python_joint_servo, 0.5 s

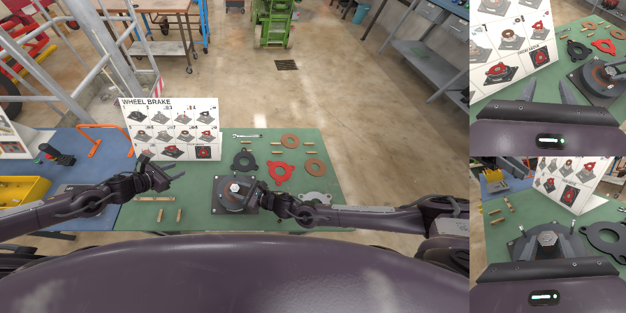R joints 37 53 -102 109 18 -3 -139, 374 -4 68, 45 79 -41, 87 -50 0, 41. L joints -4 87 -44 123 4 -5 -120, 430 229 137, 64 -50 -59, -62 -79 0, 46. Torso joints 891. Base. Head 0 57. Camera 124 1 708, 54 0 -84, 0 -100 0
right.servo_j([0.648, 0.924, -1.772, 1.905, 0.309, -0.047, -2.419])
right.gripper.move(0.041)
left.servo_j([-0.077, 1.513, -0.763, 2.148, 0.065, -0.088, -2.095])
left.gripper.move(0.046)
torso.move(0.891)
base.move(0.000, 0.000, 0.000)
head.move(-0.001, 0.999)

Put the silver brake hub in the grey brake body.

right.servo_j([0.651, 0.925, -1.770, 1.906, 0.299, -0.048, -2.408])
right.gripper.move(0.060)
